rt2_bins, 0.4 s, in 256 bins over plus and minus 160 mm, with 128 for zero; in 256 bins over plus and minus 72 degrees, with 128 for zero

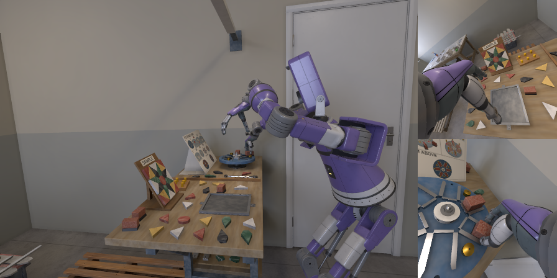R 220 -715 97, 0 0 -100, 17 -99 0, 27, tips 14 24 124, 23 66 125, 6 67 125, -10 43 56. L 478 -79 343, 0 0 -100, -100 0 0, 96, tips 15 12 123, 21 -106 124, 4 -106 125, -13 -107 122. Base. Camera 762 1050 480, -13 -98 -15, -99 14 -5

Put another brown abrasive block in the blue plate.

0 136 130 128 128 128 128 221 128 128 128 128 128 128 128 128 128 128 128 128 128 128 128 128 128 128 0 128 128 128 128 128 128 128 128 128 128 128 128 128 128 128
